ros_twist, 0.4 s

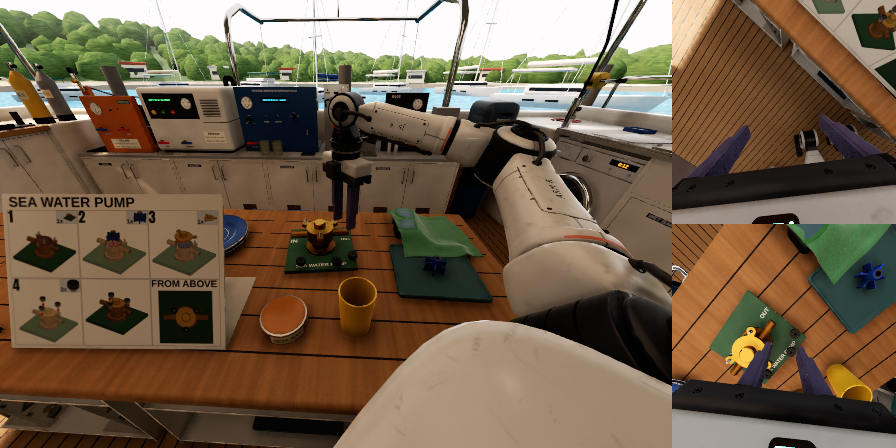R 464 -441 137, 0 0 -100, -98 20 0, 46. L 469 260 160, 0 0 -100, 0 -100 0, 128. Base. Head -46 33. Camera 132 -64 446, 58 -61 -54, -72 -69 0

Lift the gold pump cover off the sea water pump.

right_twist: {linear: {x: 0.161, y: 0.035, z: 0.001}, angular: {x: 0.00, y: 0.00, z: 0.00}}
right_gripper: {position: 0.046}
left_twist: {linear: {x: 0.000, y: 0.000, z: 0.000}, angular: {x: 0.00, y: 0.00, z: 0.00}}
left_gripper: {position: 0.128}
cmd_vel: {linear: {x: 0.000, y: 0.000}, angular: {z: 0.000}}
head: {pan: 0.00, tilt: 0.00}
